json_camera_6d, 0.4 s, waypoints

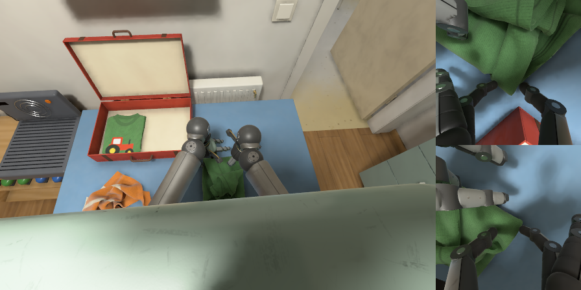R 88 57 835, -5 36 93, 76 -60 27, 38, tips 0 -29 145, 23 102 129, 0 27 147, -23 103 129. L -45 64 833, 8 50 86, -76 59 -27, 38, tips 0 29 145, 23 -100 131, 0 -27 147, -23 -102 129. Base. Head -5 64. Camera 820, 0 -44 -90
{"right": {"position": [0.088, 0.057, 0.835], "rotation": [-0.653, -0.717, 0.242, 0.756, -0.597, 0.268], "gripper": 0.038, "thumb": [0.000, -0.029, 0.145], "index": [0.023, 0.102, 0.129], "middle": [0.000, 0.027, 0.147], "ring": [-0.023, 0.103, 0.129]}, "left": {"position": [-0.045, 0.064, 0.833], "rotation": [0.650, 0.629, -0.428, -0.756, 0.594, -0.275], "gripper": 0.038, "thumb": [0.000, 0.029, 0.145], "index": [0.023, -0.100, 0.131], "middle": [0.000, -0.027, 0.147], "ring": [-0.023, -0.102, 0.129]}, "base": [0.000, 0.000, 0.000], "head": [-0.083, 1.115]}

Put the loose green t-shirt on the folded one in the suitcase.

{"right": {"position": [0.086, 0.060, 0.850], "rotation": [-0.652, -0.719, 0.241, 0.756, -0.597, 0.267], "gripper": 0.038, "thumb": [0.000, -0.029, 0.145], "index": [0.023, 0.102, 0.129], "middle": [0.000, 0.027, 0.146], "ring": [-0.023, 0.103, 0.130]}, "left": {"position": [-0.043, 0.068, 0.847], "rotation": [0.649, 0.630, -0.427, -0.756, 0.594, -0.273], "gripper": 0.038, "thumb": [0.000, 0.029, 0.145], "index": [0.023, -0.104, 0.128], "middle": [0.000, -0.027, 0.147], "ring": [-0.023, -0.103, 0.130]}, "base": [0.000, 0.000, 0.000], "head": [-0.083, 1.115]}
